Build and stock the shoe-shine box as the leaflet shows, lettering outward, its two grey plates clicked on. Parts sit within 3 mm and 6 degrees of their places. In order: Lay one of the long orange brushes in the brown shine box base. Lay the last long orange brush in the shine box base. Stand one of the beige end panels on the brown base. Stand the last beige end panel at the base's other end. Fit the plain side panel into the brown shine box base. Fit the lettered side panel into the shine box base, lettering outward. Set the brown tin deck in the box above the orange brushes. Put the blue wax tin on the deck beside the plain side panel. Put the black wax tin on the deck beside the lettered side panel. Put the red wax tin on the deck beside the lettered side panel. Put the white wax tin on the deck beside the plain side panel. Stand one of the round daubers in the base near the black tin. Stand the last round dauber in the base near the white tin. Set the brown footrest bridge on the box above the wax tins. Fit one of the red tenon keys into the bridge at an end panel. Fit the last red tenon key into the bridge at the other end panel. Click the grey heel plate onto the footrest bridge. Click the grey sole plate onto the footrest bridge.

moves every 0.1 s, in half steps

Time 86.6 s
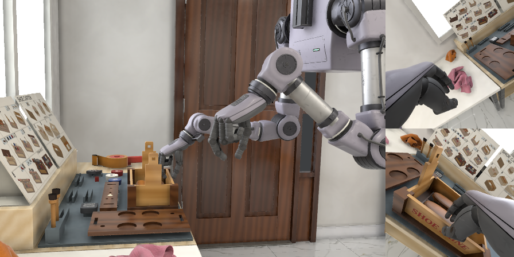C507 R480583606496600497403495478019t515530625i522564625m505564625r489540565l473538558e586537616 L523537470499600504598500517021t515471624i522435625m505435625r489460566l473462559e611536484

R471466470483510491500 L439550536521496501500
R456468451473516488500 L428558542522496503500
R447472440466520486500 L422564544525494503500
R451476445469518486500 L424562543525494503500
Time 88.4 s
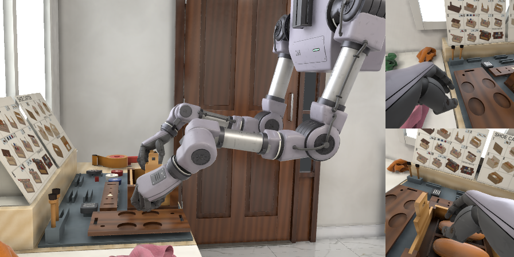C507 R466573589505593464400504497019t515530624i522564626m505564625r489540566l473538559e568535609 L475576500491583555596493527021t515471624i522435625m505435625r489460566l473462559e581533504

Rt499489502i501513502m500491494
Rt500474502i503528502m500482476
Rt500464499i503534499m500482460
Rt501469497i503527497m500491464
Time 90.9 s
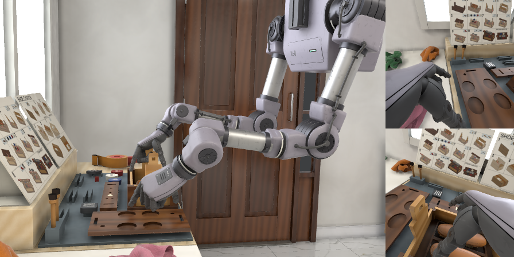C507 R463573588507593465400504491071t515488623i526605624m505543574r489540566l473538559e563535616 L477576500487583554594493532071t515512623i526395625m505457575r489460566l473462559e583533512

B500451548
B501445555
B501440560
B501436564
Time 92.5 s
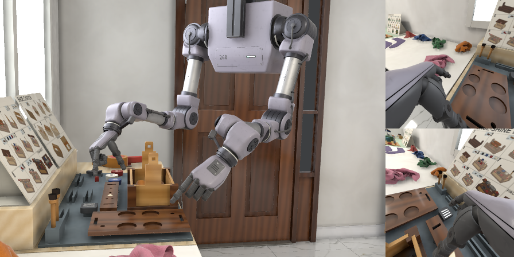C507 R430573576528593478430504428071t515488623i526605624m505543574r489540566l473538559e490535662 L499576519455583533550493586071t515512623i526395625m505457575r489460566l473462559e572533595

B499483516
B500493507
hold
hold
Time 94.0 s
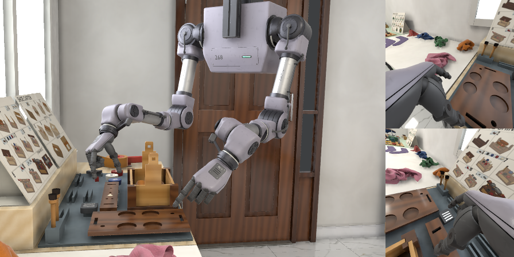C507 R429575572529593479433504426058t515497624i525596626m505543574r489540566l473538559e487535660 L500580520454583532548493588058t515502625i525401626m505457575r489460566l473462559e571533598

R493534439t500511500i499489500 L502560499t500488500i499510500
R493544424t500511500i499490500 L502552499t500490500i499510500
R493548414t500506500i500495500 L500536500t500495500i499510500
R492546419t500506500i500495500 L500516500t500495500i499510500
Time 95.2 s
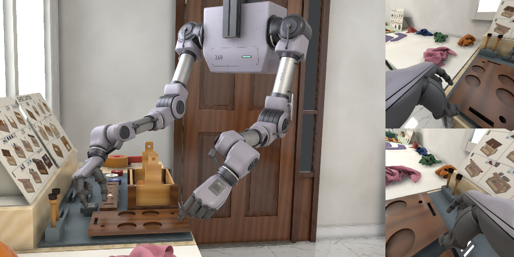C507 R426590546529593479433504426036t515511624i524582626m505544574r489540566l473538560e478523634 L500590520454583531548493588032t515486624i523420626m505457574r489460566l473462560e571533596

hold
hold
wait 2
R502512499 L500512500
R502526499 L500526500
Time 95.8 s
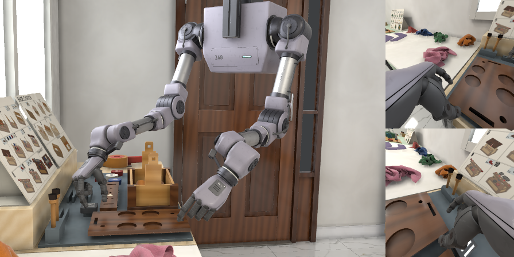C507 R426591546529593479433504426036t515511624i524582626m505544574r489540566l473538560e478523634 L500591520454583531548493588036t515489624i524419626m505456574r489460566l473462560e571533596

R500536497 L500538500
R499542498 L500544500
R498536501 L500534500
R501524502 L498522501500500500500
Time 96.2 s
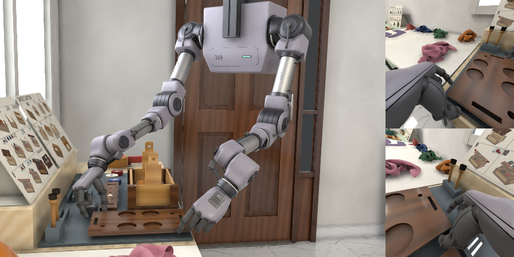C507 R426599545529593479433504426036t515511624i524582626m505544574r489540566l473538560e475520631 L500600520454583532548493588036t515489624i524419626m505456574r489460566l473462560e570532593

R507510499 L492510503
R512502496 L488504504
R513500494 L485500504
R513500494 L487500506
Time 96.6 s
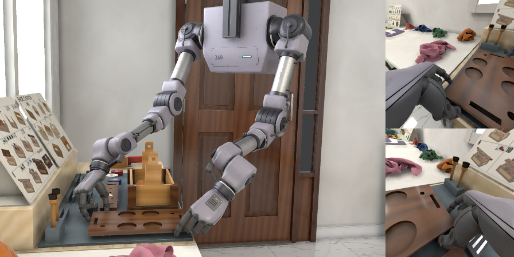C507 R429601545529593479433504426037t514511624i524582626m505544574r489540566l473538560e476520630 L498601521454583532548493588036t515489624i524419626m505456574r489460566l473462560e568532593

R512500496 L488500504
R512500496t501501500 L490500503
Ri500498500 L491498502
Rt501503500 L494498502501500502500t503497501
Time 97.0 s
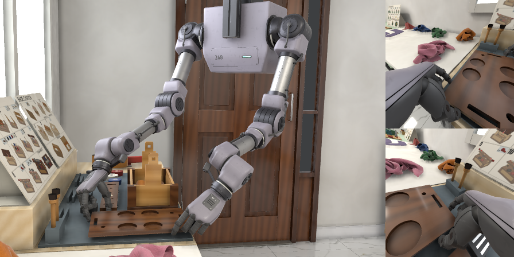C507 R430600544529593479432504426039t514511624i524585626m505544574r489540566l473538560e478520630 L496601521455583532548493587040t512492624i524418626m505456574r489460566l473462560e567531593

Rt501509500i499490500m500500498r500500498l500500499 Lt504495501
Rt502515499i499483499m500500497r500500497l500500497 Li500502500
Rt502517498i499479498m500500497r500500497 Lt503488499i499508499m500500498r500500499l500500499
Rt503514498m500500497r500500497l500500497 L496500501t503482498i499515498m500500497r500500497l500500497
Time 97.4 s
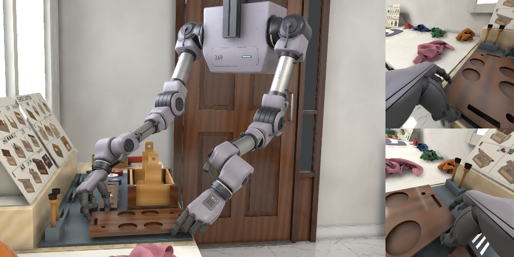C507 R430600544528593479432504426031t513517624i524583626m505544572r489540563l473538557e478520630 L496601521454583532548492587040t512492624i524419626m505456574r489460566l473462559e567531593

Rm500500497r500500497l500500498 Lt504479498i499517498m500500497
Ri499483497m500500497r500500497l500500498 L494498502i499516498m500500497r500500497l500500498
R509500498m500500497r500500497l500500498 Lt507482499m500500497r500500497l500500498
Rt505510499m500500497r500501497l500501498 Li499511498m500500497l500500498
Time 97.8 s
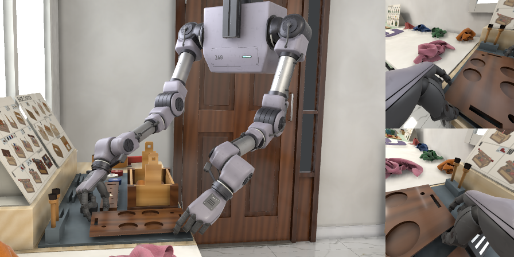C507 R429600544528594479432504426028t512519624i524580626m505544568r489540560l473538555e478520630 L497601521455583532548492587032t509488624i523425625m505456570r489460562l473462556e567531593

Rm500500497r500501497l500501498 L491496502t508482498i499510498m500500497r500500497l500500498
R510494497 L491488502
R510484497t506511499i499485498m500500497r500501498l500501498 L490480503t508483498m500500497r500499497l500499498
R510466497 L491464505
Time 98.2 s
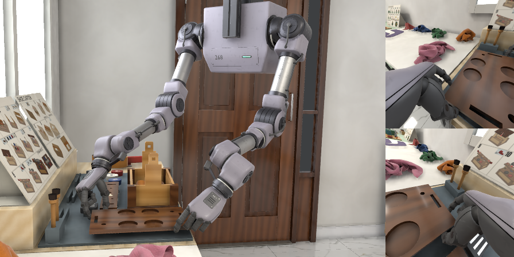C507 R429598544528594479432504426028t512519624i524580625m505544564r488541557l473539552e478521631 L497599521455583532548492587031t510487624i523425625m505456566r489460559l473462554e568532594

R510450497 L490446503t508487499i499508499m500500497r500499498l500499498
R510430497t507509499i499485498m500501499r500501500l500501499 L490426503t508488499i499507499m500499498r500499499l500499498
R510412497 L488408502t508489499i499505499m500499498r500499499
R510404497t507508499i499486498 L490398503t508490500r500499499l500499499
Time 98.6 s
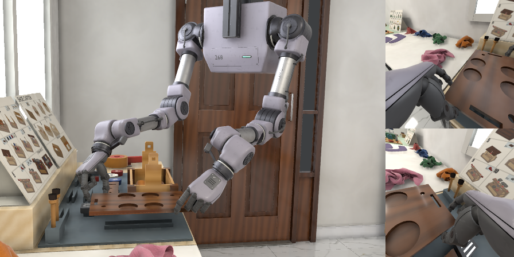C507 R429586544528594479432503427028t512520624i524581626m505544563r488543556l472540551e483525635 L497587521455583532548493587032t510487624i523425625m505456564r488458557l472461552e568533598

R509400495 L491394502t509488500i499506499r500499499
R510400497i498485498 L491394502t509484499i499509499
R509404495t506509499i498483498 L491400502t509482499i499510499
R509422495t506510499 L490420503t509483498
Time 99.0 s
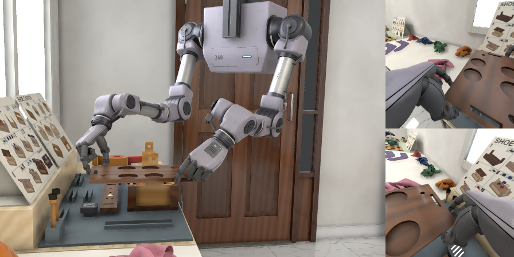C507 R429562544528594479432503427028t512520624i524581626m505545562r488543556l472540551e485525634 L497563521455583532548493587032t510487624i523425625m505455563r488457556l472460551e566532599

R510436497 L490436503t509484498
R510460497 L490456503t509487499i499507499
R512476496 L491472502t509490500i499505499
R511490494 L491486502t509491500i499503499
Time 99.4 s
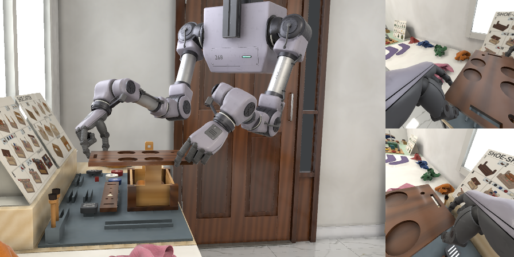C507 R429552545528594479432503427028t513520624i524581626m505545562r488543556l472540551e484524633 L497553521455583532548493587032t510487624i523425625m505455563r488457556l472460551e564532598

hold
Lt510487499i499506499
R510500497t507509499i498483498 L491498505t510483499i499510499
hold
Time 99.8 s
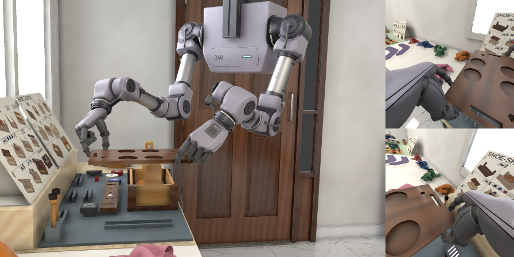C507 R429551545528594479432504427028t513520624i524582626m505545562r488543556l472540551e484523632 L497552521455583532548493587033t510488624i523425625m505455563r488457556l472460551e564531598

B500504495
B499509487
Lt510485499i499507499 B498516478
Lt510487499i499506499 B498523470
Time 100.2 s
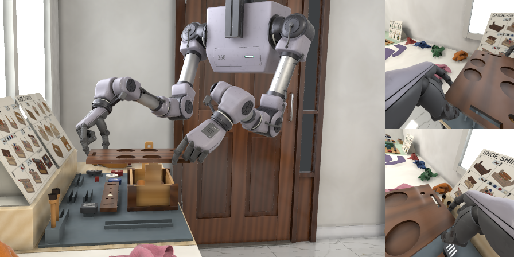C507 R428551548527594478429504430028t513520624i524582626m505545562r488543556l472540551e487523633 L494552521456583534552492585033t511488624i523425625m505455563r488457556l472460551e565531595

Lt510488499i499504499 B498529461
Lt510489499i499504499 B497534454
Lt510487499i499505499 B497539447
Rt508509498 Lt510483499i499509499 B497544440
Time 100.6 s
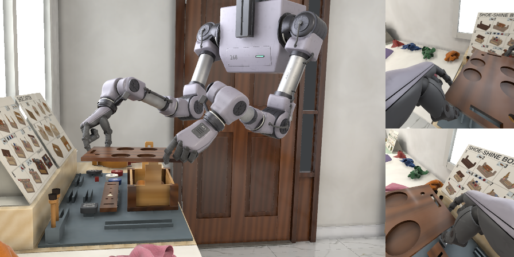C507 R428551559523594474419504441028t513521624i524582626m505545562r488543556l472540551e497523634 L489552523462583540564492576033t511489624i523425625m505455563r488457556l472460551e569531586

B497549433
Lt510482499i499510499 B497552429
Li499509498 B497555424
Lt510485499i499508499 B497556423
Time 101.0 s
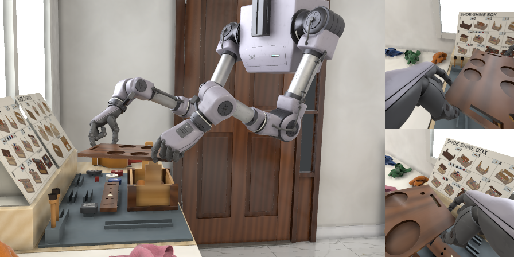C507 R429551575517594469408504460028t513521623i524582626m505545562r488543556l472540551e512523634 L481552527472583548580492560032t511488624i523426625m505455563r488457556l472460551e573531572

Lt510487499i499505499 B498559419
Lt510488499i499504499 B498560419
Lt510489499i499504499 B497560419
Lt510487499i499506499 B497558420
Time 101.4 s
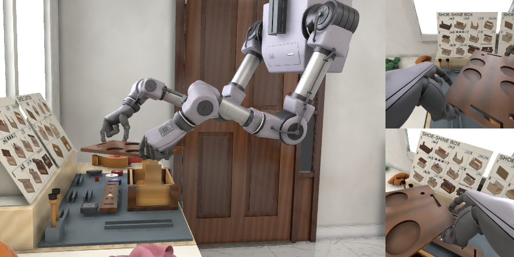C507 R434551590510594466402504481028t513521623i524582626m505545562r488543556l472540551e530523629 L474552531483583553591492542033t511488624i523425625m505455563r488457556l472460551e574531554

Lt510483499i499509499 B497558421
Rt508508499 Li499510499 B497555425
B497553428
B498550431
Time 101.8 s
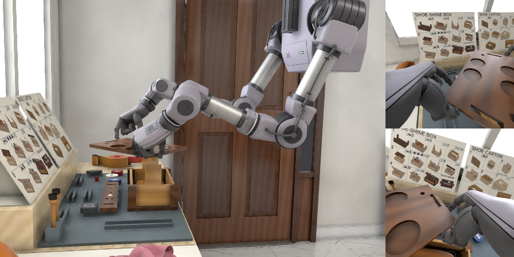C507 R444551607501594465400504507028t513521623i524582626m505545562r488543556l472540551e545523620 L468552540497583555598492517033t511488624i523426625m505455563r488457556l472460551e570531537

Lt510485499i499507499 B498545438
Lt510487499i499505499 B497540444
Lt510489499i499503499 B497535452
Lt509490500i499502500 B498529461
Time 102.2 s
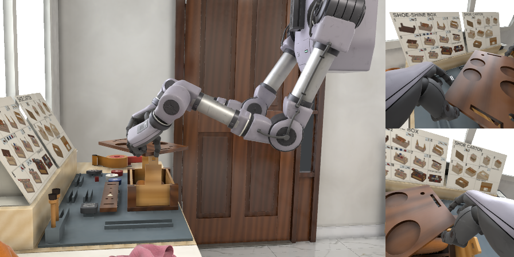C507 R452551616495594465403504523028t513521623i524582626m505545562r488543556l472540551e555523612 L465552545506583555600492501034t511489624i523425625m505455563r488457556l472460551e565531526

Lt510487499i499505499 B498524467
Lt510483499i499509499 B498518475
Li499511498 B499511485
Lt510482498 B499505494
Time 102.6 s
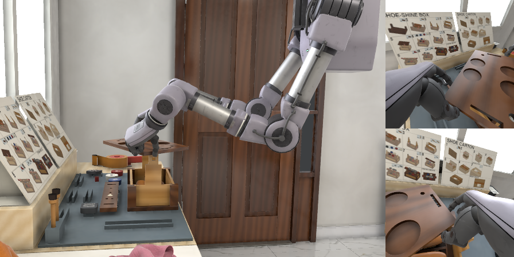C507 R455551619493594466404504529028t513521623i524582626m505545562r488543556l472540551e558523608 L463552548509583555600492494033t511488624i523425625m505455563r488457556l472460551e562531521

hold
Li499509498
Lt510483499
Lt510484499i499508499
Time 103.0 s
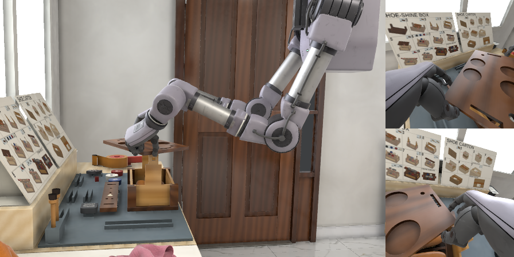C507 R456551619493594466404504529028t513521623i524582626m505545562r488543556l472540551e558523608 L464552548509583555600492494033t511488624i523425625m505455563r488457556l472460551e562531521

hold
hold
R505502493497502500500t509508499i497482497 L496500514503502500500
R513502500497506500500 L491500520503506500500t510485499i499507499
R524504511497514500500 L484500531501514502500t510486499i499507499
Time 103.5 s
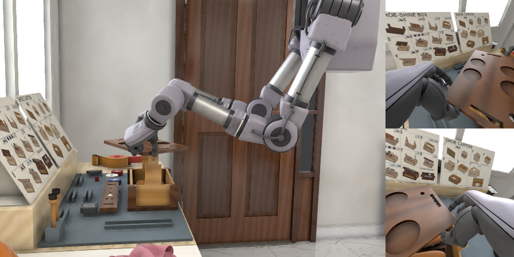C507 R457551620492594466405504531028t514520624i524582626m505545562r488543556l472540551e560524608 L463552549511583555599492492033t511488624i523425625m505455563r488457556l472460551e561531521

R532504521497520500500 L477500541501520502500i499506499
R541506529497526500500 L471500554503526500500i499506499
R547508534498532501500 L467500562503530500500
R550508534498534501500 L467500567501532502500t510485499i499508499
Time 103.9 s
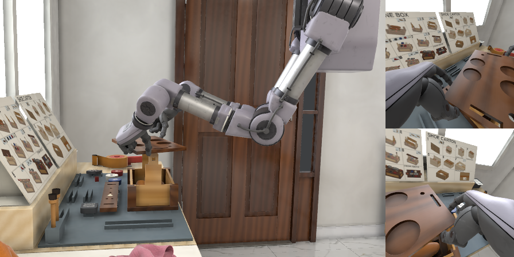C507 R465552628485594468413503549028t514520624i524582626m505545562r488543556l472540551e568529608 L457553557521583551596493473033t511488624i523425625m505455563r488457556l472460551e550526522

R548506531497532500500 L470502568501532502500t510484499i499509499
R541504526497528500500 L473502565503530500500
R535504518498524501500 L476500560503524500500
R522504508498516501500 L486500544503516500500t509486499i499507499
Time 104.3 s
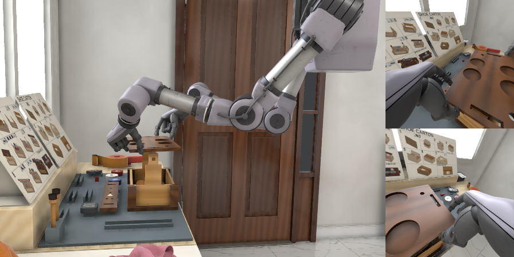C507 R474553636478593472425503567028t514520624i524581626m505545562r488543556l472540551e577532608 L451554568531584545588493453033t512488624i523425626m505455563r488457556l472460551e537517526

R514504502498510501500 L493500533503510500500t509487499i499506499
R505502496498506501500 Lt509488499i499505499
L502498516i499504499
Rt507508499i497482497 Lt509487499i499506499
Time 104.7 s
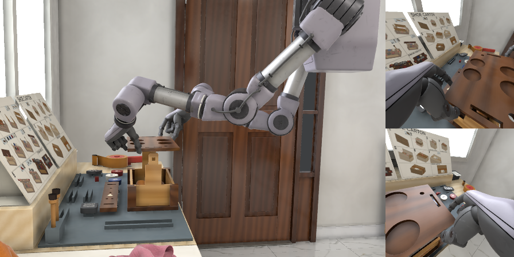C507 R477553637476593473429502571028t515520624i524581625m505545562r488543556l472540551e579533607 L450554571533583544585494448034t512488624i523425625m505455563r488457556l472460551e534514527

Lt509484499i499509499
L504500512t509483498i498510498
Ri498483498
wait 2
R497504492 L504504515t509484499i499508499
R497508492 L504506515501500502500
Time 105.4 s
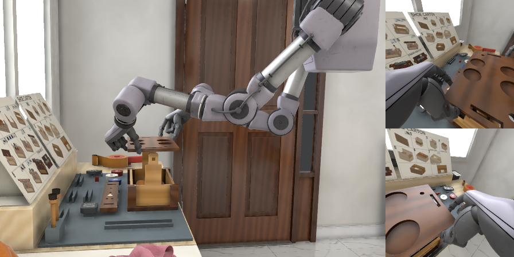C507 R477554637476593473429502571028t515520624i524581626m505545562r488543556l472540551e579533607 L450554571533584544585494448033t512488624i523425625m505455563r488457556l472460551e535514527

R497510492 L504508515
R495508491 L504508512
R497508490 L504506512t509486499i499507499
R497508490 L504506512t509487499i499506499
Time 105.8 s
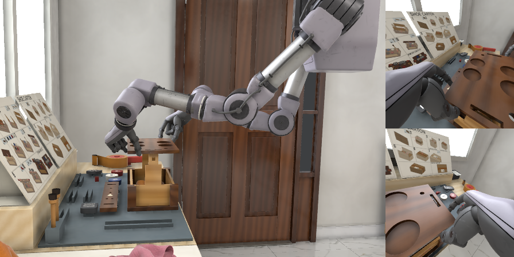C507 R477555637476593473429502571028t515520624i524581626m505545562r488543556l472540551e580533608 L450556571532584544585494448033t512488624i523425625m505455563r488457556l472460551e535514527

R498506491 L506506513i499506499
R497506492 L506506513i499506499
Lt509486499i499507499
Lt509485499i499508499
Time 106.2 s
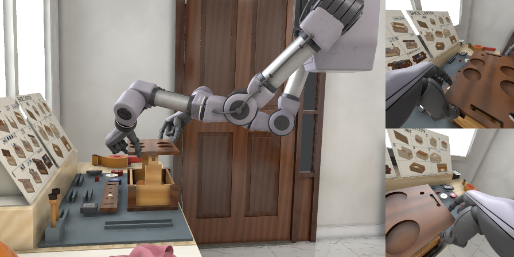C507 R477556638476593473429502571028t515520624i524581626m505545562r488543556l472540551e580533608 L450557571532584544585494448033t512488624i523425625m505455563r488457556l472460551e535515527

Lt509484499
Li499508499
Lt509485499i499508499
Lt509486499i499507499
hold
Lt508487499i499506499
Li499506499
Li499506499
R497502490
R497508490497498502500t506508499i498483497 L504504512503500500500t509485499i499508499
R498518491497500505500 L504510512501500504500
R501532492496500511500 L508520514501500507500i499509499
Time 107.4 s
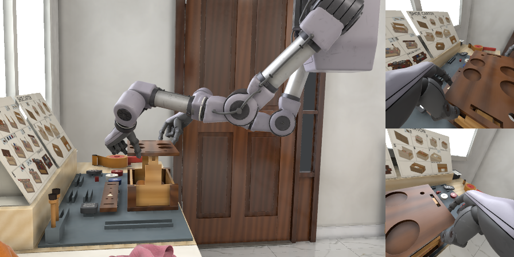C507 R477558637475593473429501571028t514520624i524581625m505545562r488543556l472540551e581534608 L450558571531585543585496448033t512488624i523425625m505455563r488457556l472460551e535515527

R501540492496500514500 L511524514500500510500i499508499
R501538492496500511500 L511522514500498510500t508486499i499507499
R498526491496498508500 L508514514501498507500t508487499i499506499
R497516492 L506510513i499505499
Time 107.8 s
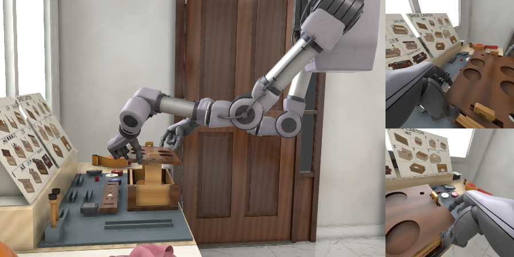C507 R477565637468590471429497571028t514520624i524581625m505545562r488543556l472540551e587535609 L451562571525587542586501448033t512488624i523425625m505455563r488457556l472460551e539518528

R495510491 L503508513t508488499i499504499
R493504491498500501500 L500506513503500500500t508487499i499505499
R491500489 L499502511t509484499i499508499
R490498490 L499500511t509483499i499509499
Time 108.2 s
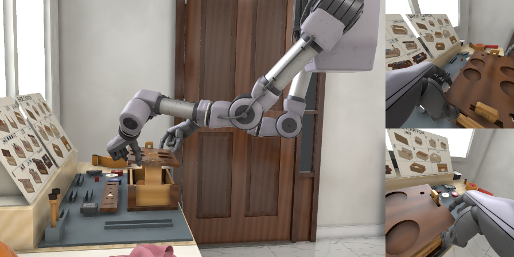C507 R477567637467590471429497571028t514520624i524581625m505545562r488543556l472540551e587535609 L450563571524587542585502448033t512488624i523425625m505455563r488457556l472460551e538517527

R490500490 L499500511
R493498491499500498500 L500504513503500495500
R494496489499500493500 L502510512504498489500i499507499
R493496491500498490500 L502512512504498486500t508485499i499506499
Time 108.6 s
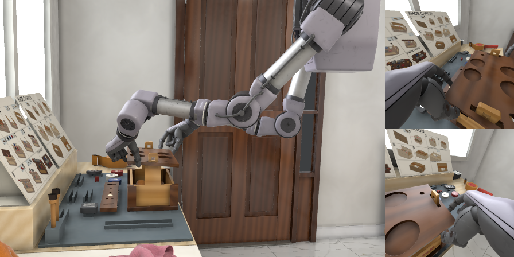C507 R476566637470591472430498571028t514520624i524580625m505545562r488543556l472540551e585535608 L450564571527586543585499448033t512488624i523426625m505455563r488457556l472460551e536516527

R495496491500498490500 L504510512504500489500t508487499i499504499
R498498491499500493500 L506508513504500492500t508488499
R498500491499500496500 L507506512
R498502491 L508504514t509484499i499508499
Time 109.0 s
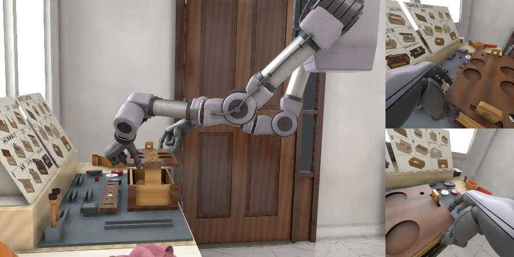C507 R476566637475593473430502571028t514520624i524580625m505545562r488543556l472540551e583534608 L450566571532584544585495448033t512488624i523425625m505455563r488457556l472460551e534514526

Lt509483499i499509499
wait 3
Lt508485499i499507499
Lt508486499i499506499
hold
Lt508487499i499505499
Li499505499
L504500515i499506499
R497508492 L503506513t509484498i499509499
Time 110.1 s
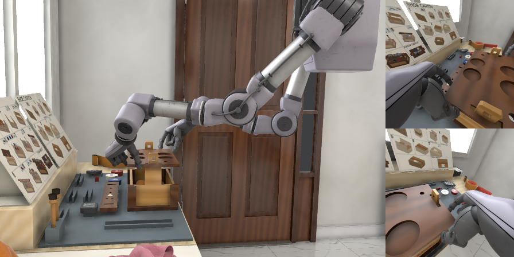C507 R477566637476593473429502571028t514520624i524580625m505545562r488543556l472540551e583534608 L450566571532584544585495448033t511488624i523425625m505455563r488457556l472460551e534514526

R497516492 L503514513t509483498
R497530490 L503528513
R495542491 L504540515
R495548491 L506546513t508486499i499507499
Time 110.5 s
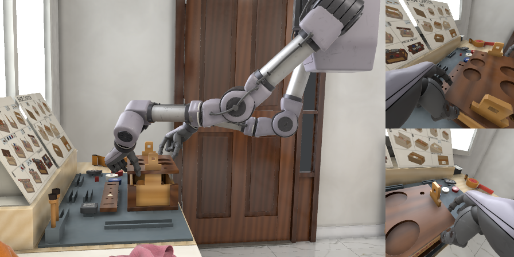C507 R476572637476593473429502571028t514520624i524580625m505545562r488543556l472540551e583534609 L450572571532584544585495448032t512487624i523425625m505455563r488457556l472460551e532513526

R495546491 L504548515t508487499i499506499
R495540491 L503540513t508488499i499505499
R495532491 L503532513i499505499
R495520491 L503520513t508487499i499506499
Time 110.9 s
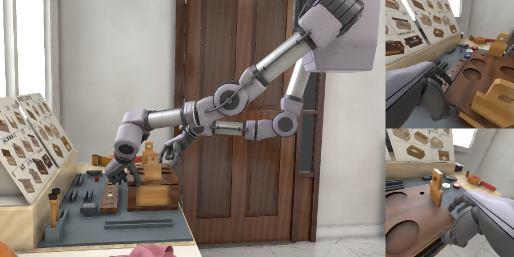C507 R476581637476593473429502571028t514520624i524580625m505545562r488543556l472540551e584535610 L450581571532584544585495448033t512488624i523425625m505455563r488457556l472460551e528508525

R495514491 L504512512t508484499i499509499
R495506491 Lt508483499i499510499
L504502515t508483498
Lt508484498i499509498
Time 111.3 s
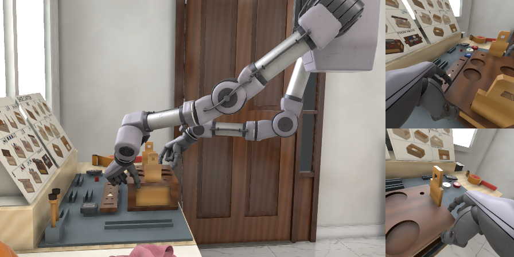C507 R476582637476593473429502571028t514520624i524580625m505545562r488543556l472540551e584535610 L450582571532584544585495448032t512487624i523425625m505455563r488457556l472460551e526507525

Lt508487499i499506499
Rt505508499i498486498 L506500513t507491500i499503500
R499500496t502504500i499494500 L503500508t503496500i500502500
R501500502t500499500i500501500 L500500500t500499500i500501500
R505500509 L497498492t500501500i500500499
R507500515t500499500 L494498487i500499500
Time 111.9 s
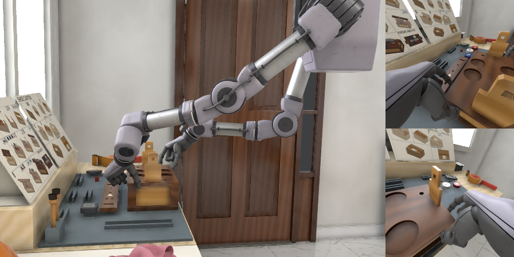C507 R476582638475593472429503571029t514519624i524581625m505545562r488543556l472540551e584535611 L450582570532584544585495448034t511488624i523424626m505455563r488457556l472460551e526507524

R507500515t500497500i500501500m500500501r500500501l500500501 L494500487
Rt500492500i500504500m500499505r500498505l500499504 Lt502504500i501494500m500501505r500502504l500501504
Rt501493500i500503500m500499506r500499505 Lt503502500i501494500m500501506r500501505l501502505
Rt501495500i500501500m500500506r500499505l500499504 Lt502500500m500500506r500501505l501502506
